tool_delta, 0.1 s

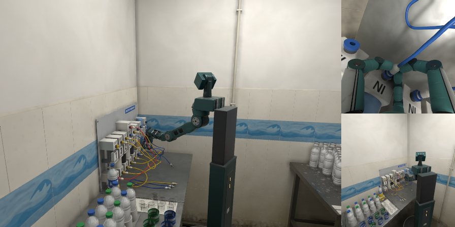R -232 770 2022, -20 97 16, 1 17 -99, 11, tips 0 -19 137, 10 6 134, -10 6 136. Base. Camera 849, 0 20 98, 100 -1 0

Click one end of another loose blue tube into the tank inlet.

R501499500501500500515t500496500i510506502m490506500 B500500499
